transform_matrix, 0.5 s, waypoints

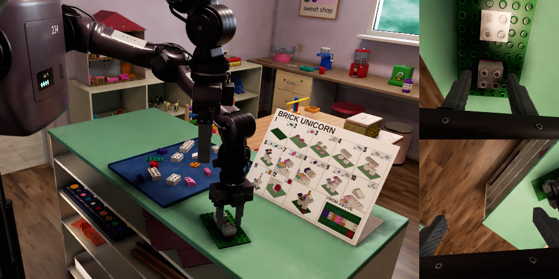R 488 -155 378, 0 0 -100, 0 100 0, 110. L 556 71 45, 0 0 -100, 92 39 0, 44. Base. Camera 509 -782 644, -2 92 -38, 100 4 5
right matrix: -1.000 0.000 -0.002 0.488 0.000 1.000 0.000 -0.155 0.002 0.000 -1.000 0.378; gripper: 0.110
left matrix: -0.390 0.921 0.000 0.556 0.921 0.390 0.002 0.071 0.002 0.000 -1.000 0.045; gripper: 0.044
base: 0.000 0.000 0.000

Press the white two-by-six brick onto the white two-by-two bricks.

right matrix: -1.000 0.000 -0.002 0.489 0.000 1.000 -0.001 -0.155 0.002 -0.001 -1.000 0.377
left matrix: -0.307 0.952 0.001 0.536 0.952 0.307 0.005 0.140 0.005 0.002 -1.000 0.075
